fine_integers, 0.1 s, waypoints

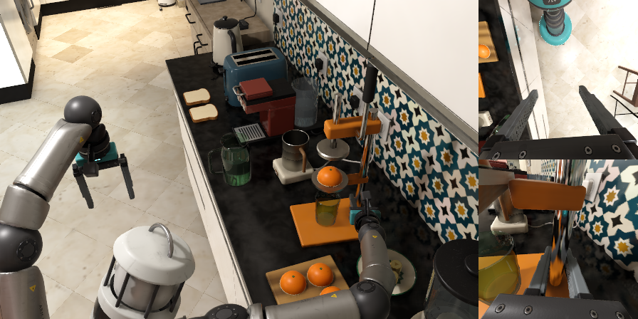R 407 -690 77, 89 -33 -32, -35 -94 0, 24. L 339 -3 366, 0 0 -100, 0 100 0, 80. Camera -444 -113 1060, 75 -19 -64, -28 -96 -5
40720,-68968,7689,23600,-4228,16921,2367,33916,-258,36563,6,31414,17,8000

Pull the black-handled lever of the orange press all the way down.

41117,-62966,7692,23853,-3826,16974,1400,33922,-68,36589,8,31411,-19,8000
